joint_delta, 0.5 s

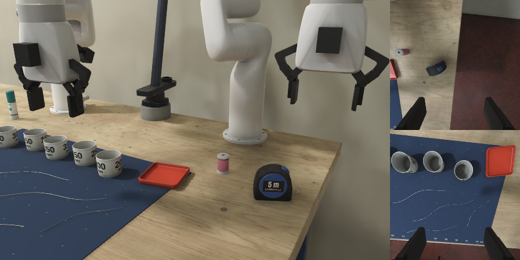R joints 40 31 5 82 -3 67 -135, 509 93 181, 0 0 -100, 0 100 0, 89. L joints -51 -18 14 138 5 60 140, 362 547 208, 0 0 -100, 0 100 0, 89. Camera 964 583 358, -86 -39 -34, -41 91 0

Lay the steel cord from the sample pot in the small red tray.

R519464510573497464534455
